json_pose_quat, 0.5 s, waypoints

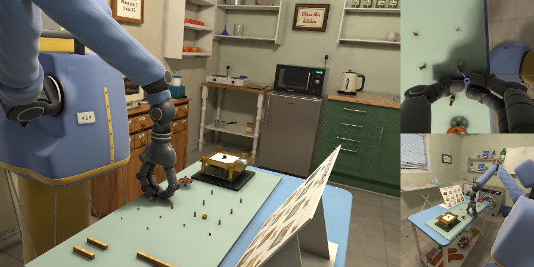R 541 -80 12, 0 -1 -100, -100 5 0, 3, tips 0 -16 158, 15 13 160, -15 8 159. Base. Camera 1141 -782 472, -53 81 -26, 82 57 8
{"arm": {"position": [0.541, -0.080, 0.012], "rotation": [0.004, 0.690, -0.723, 0.001], "gripper": 0.003, "thumb": [0.000, -0.016, 0.158], "index": [0.015, 0.013, 0.160], "middle": [-0.015, 0.008, 0.159]}, "base": [0.000, 0.000, 0.000]}

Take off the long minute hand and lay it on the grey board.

{"arm": {"position": [0.541, -0.081, 0.010], "rotation": [0.005, 0.692, -0.722, 0.003], "gripper": 0.015, "thumb": [0.000, -0.023, 0.159], "index": [0.015, 0.020, 0.160], "middle": [-0.015, 0.016, 0.159]}}
